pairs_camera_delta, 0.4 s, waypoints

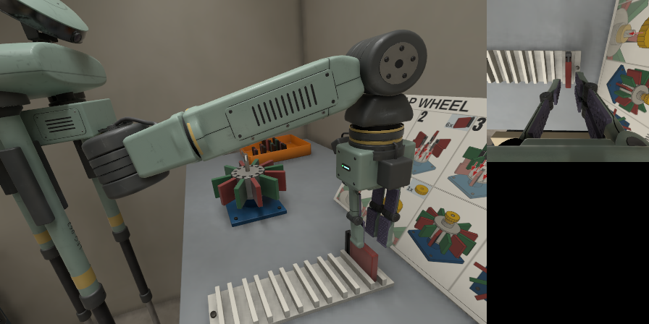R 197 111 363, 13 93 34, 97 -19 16, 25. Base. Camera 349, -14 -93 -34

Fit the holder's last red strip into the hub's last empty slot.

position x=+6 y=+37 z=+13 rotation rx=-0.2 ry=+0.6 rz=-0.3 | base forward=+0 left=+0 turn_left=+0.0
